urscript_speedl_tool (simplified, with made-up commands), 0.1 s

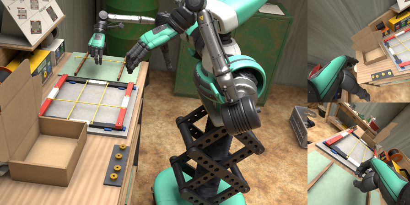R -207 753 1483, -2 99 -11, -8 -11 -99, 13, tips 15 33 124, 24 61 125, 7 61 126, -10 40 66, -22 39 59. L 27 433 846, 0 100 0, 98 0 18, 96, tips 15 12 123, 21 -106 124, 4 -106 125, -13 -107 122, -28 -104 102. Base. Camera 1701, 5 55 83, 100 -9 0

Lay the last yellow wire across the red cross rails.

right: speedl(in_tool([-0.007, -0.228, -0.023, 0.01, 0.00, -0.09]), a=5)
right: rq_move(219)
right: set_thumb([0.000, 0.000, 0.000])
right: set_index([0.000, 0.000, 0.000])
right: set_middle([0.000, 0.000, 0.000])
right: set_ring([0.000, 0.000, 0.000])
right: set_little([0.000, 0.000, 0.000])
left: speedl(in_tool([0.000, 0.000, 0.000, 0.00, 0.00, 0.00]), a=5)
left: rq_move(0)
left: set_thumb([0.000, 0.000, 0.000])
left: set_index([0.000, 0.000, 0.000])
left: set_middle([0.000, 0.000, 0.000])
left: set_ring([0.000, 0.000, 0.000])
left: set_little([0.000, 0.000, 0.000])
set_base([0.000, 0.000, 0.00])
